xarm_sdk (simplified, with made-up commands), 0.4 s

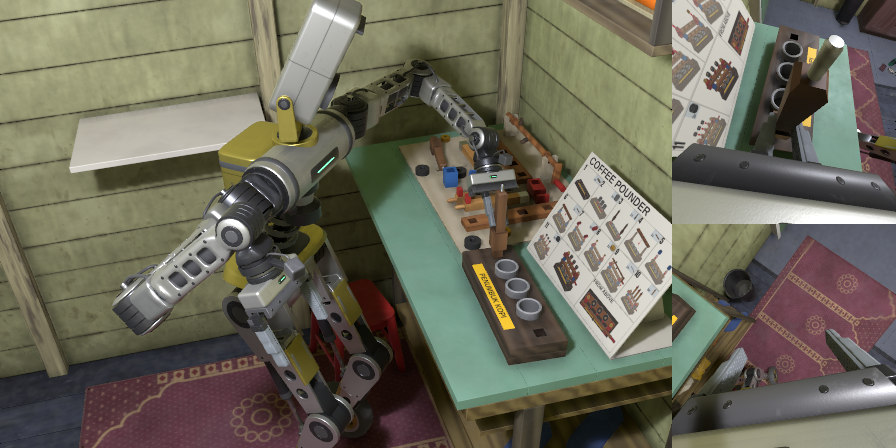R 336 -471 362, 42 0 -91, 0 -100 0, 110. L 429 261 147, 42 -56 -72, -80 -60 1, 21. Base. Camera 854 -1163 1162, -44 70 -57, 87 49 -7
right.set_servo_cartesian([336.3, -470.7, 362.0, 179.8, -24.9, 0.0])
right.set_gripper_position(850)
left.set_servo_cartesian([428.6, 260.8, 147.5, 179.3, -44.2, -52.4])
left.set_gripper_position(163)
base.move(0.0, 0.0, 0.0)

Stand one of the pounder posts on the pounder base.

right.set_servo_cartesian([336.2, -470.7, 362.0, 179.7, -24.8, -0.1])
left.set_servo_cartesian([428.8, 261.0, 138.6, 179.3, -44.2, -52.4])
left.set_gripper_position(0)
